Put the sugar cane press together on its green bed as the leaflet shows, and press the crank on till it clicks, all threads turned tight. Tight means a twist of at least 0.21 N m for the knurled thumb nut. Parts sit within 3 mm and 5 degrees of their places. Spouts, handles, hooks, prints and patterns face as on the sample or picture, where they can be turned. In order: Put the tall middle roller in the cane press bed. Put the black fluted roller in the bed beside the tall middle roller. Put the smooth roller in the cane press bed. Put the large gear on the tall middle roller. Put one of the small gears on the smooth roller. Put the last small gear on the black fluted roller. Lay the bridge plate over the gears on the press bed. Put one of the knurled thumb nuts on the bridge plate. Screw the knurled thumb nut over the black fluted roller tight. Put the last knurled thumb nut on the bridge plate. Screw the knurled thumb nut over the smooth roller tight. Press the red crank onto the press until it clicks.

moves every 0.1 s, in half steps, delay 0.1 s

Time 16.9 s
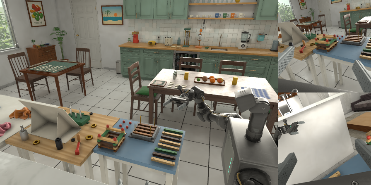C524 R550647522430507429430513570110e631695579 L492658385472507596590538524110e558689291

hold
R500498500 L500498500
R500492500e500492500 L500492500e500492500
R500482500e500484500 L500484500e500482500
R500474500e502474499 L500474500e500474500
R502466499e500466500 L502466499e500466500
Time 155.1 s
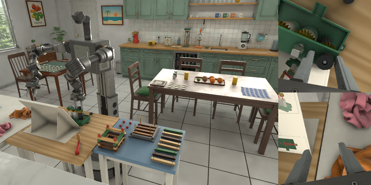C524 R263672618497570429400500504052e237594718 L373689596500600500600500506039e394587548

L500498500500378500500
L500500500500376500500
L500500500501376502500e504500499
L500500500498376501500
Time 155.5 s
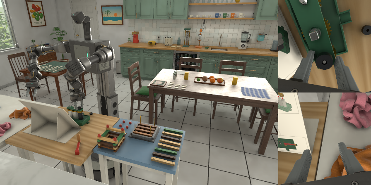C524 R263672618497570429400500504052e237594718 L373689596500600500562500578039e394588548

L502498499500378500500
L500498500500378500500
L500500500500376500500
L500502500500376500500e498502501
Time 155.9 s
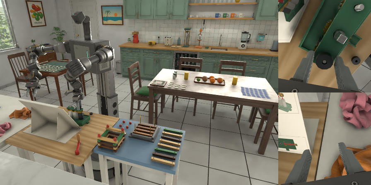C524 R262672618497570429400500504052e237594718 L373689596500600500484500599039e395589548

L500500500500376500500
L500500500500376500500
L501500502500378500500
L501500502500378500500e500502500
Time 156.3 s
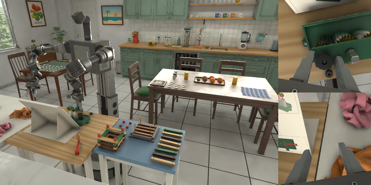C524 R263672618497570429400500504052e237594718 L373689596500600500416500554039e395590548

L500500500500376500500
L500500500500376500500
L500500500500376500500
L502498499500378500500e502500499
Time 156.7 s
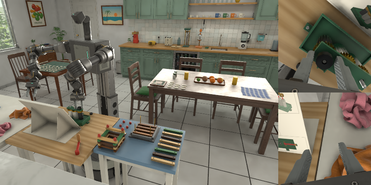C524 R263672618497570429400500504052e237594718 L373689596500600500403500474039e396590547

L502500499500378500500
L500500500500378500500
L500500500500376500500e499502503
L500500500500376500500
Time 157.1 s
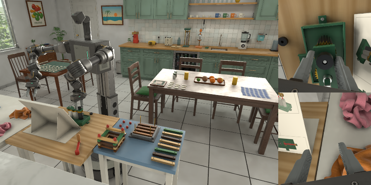C524 R263672618497570429400500504052e237594718 L373689596500600500454500411039e396591547

L500500500500382500500
L500500500500396500500
L500500500500434500500
L500500500500472500500
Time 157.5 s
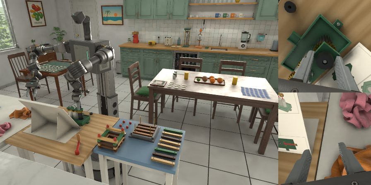C524 R263672618497570429400500504052e237594718 L373689596500600500527500404039e396592547

hold
L501500502500500500461
hold
hold
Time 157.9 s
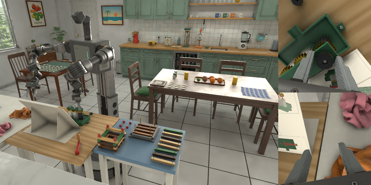C524 R263672618497570429400500504052e237594718 L373689596500600500533500405030e396592547

L501500502
L501500502500506500500
L501500502500540500500e497494499
L501500502500578500500
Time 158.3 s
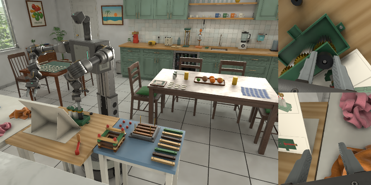C524 R263672618497570429400500504052e237594718 L373689596500600500529500404028e396591547

L501500502500606500500
L501500502500618500500e499496498
L501500502500622500500
L500500500500624500500
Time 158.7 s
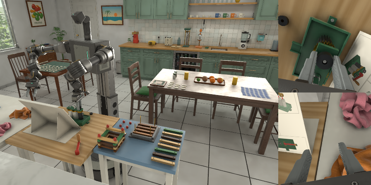C524 R263672618497570429400500504052e237594718 L373689596500600500460500408028e396591547

L500498500500624500500e498492501
L500498500500622500500
L500498500500624500500
L500498500500624500500
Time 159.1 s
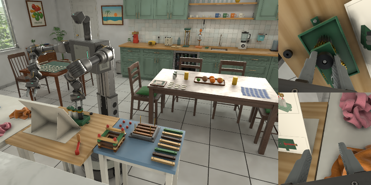C524 R263672618497570429400500504052e237594718 L373689596499600500405500468028e396590547

L500498500500624500500e496492501
L500498500498624501500
L500498500498624501500
L500498500500622500500
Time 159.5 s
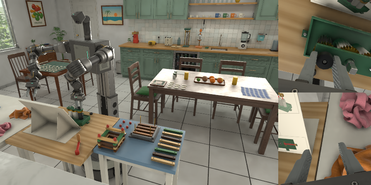C524 R263672618497570429400500504052e237594718 L373690596499600500413499549028e395589548

L500498500500624500500e496492501
L500498500498624501500
L500498500498624501500
L500498500498624501500
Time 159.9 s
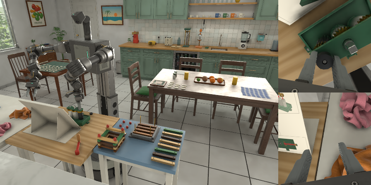C524 R263672618497570429400500504052e237594718 L373690596499600500477500597028e395589548

L498498501498624501500e493492503
L498498501498624501500
L498498501498624501500
L498498501498624501500
